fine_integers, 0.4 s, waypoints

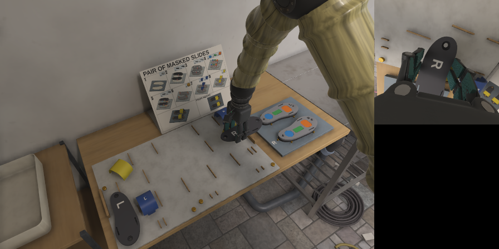R 543 -555 94, 3 3 -100, 82 -57 1, 65. Base. Camera 392 133 853, 33 -62 -71, -91 -41 -7
54255,-55548,9415,-27768,-14449,-652,6491,0,0,0

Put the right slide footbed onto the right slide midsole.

41278,-63730,10218,-27926,-14213,-143,6047,1,6,-2
